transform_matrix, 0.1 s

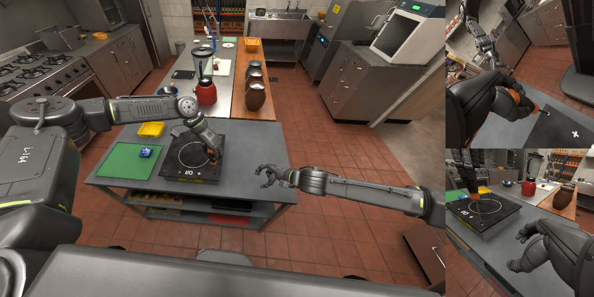R 418 -116 173, -13 51 -85, 97 25 1, 44, tips 12 11 104, 20 67 105, 5 68 105, -8 34 55, -18 33 50. L 458 83 254, 0 0 -100, 42 91 0, 24, tips 13 -19 104, 19 -55 105, 6 -58 105, -9 -36 47, -18 -35 43. Base. Head 6 52. Camera 129 7 721, 62 6 -78, 10 -99 0
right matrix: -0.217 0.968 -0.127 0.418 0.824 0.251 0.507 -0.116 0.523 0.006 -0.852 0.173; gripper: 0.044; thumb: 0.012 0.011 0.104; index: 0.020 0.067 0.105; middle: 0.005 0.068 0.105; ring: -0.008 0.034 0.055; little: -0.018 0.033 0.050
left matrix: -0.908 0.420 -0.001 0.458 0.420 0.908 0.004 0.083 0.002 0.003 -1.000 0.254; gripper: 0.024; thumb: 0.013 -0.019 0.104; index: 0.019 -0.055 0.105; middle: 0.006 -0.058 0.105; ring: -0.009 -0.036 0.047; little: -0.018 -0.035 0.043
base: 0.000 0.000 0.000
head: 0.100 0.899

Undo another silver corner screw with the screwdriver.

right matrix: -0.217 0.968 -0.127 0.418 0.825 0.251 0.507 -0.116 0.523 0.005 -0.853 0.173; index: 0.020 0.068 0.105; middle: 0.005 0.067 0.105
left matrix: -0.957 0.291 -0.002 0.457 0.291 0.957 0.005 0.082 0.004 0.004 -1.000 0.253; gripper: 0.009; thumb: 0.014 -0.039 0.098; index: 0.018 -0.048 0.103; middle: 0.006 -0.047 0.101; ring: -0.009 -0.035 0.047
